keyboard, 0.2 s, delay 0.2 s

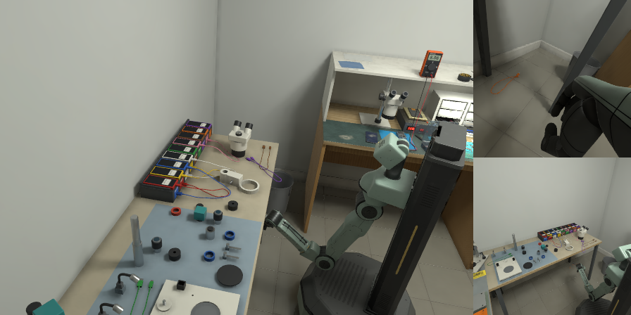R 205 1415 1536, -26 97 3, 11 0 99, 5, tips 22 39 129, 24 74 130, 8 52 90, -13 49 79. Base. Camera 1745, 3 52 86, 100 -6 0

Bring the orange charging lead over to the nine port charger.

B 55 0 0.0
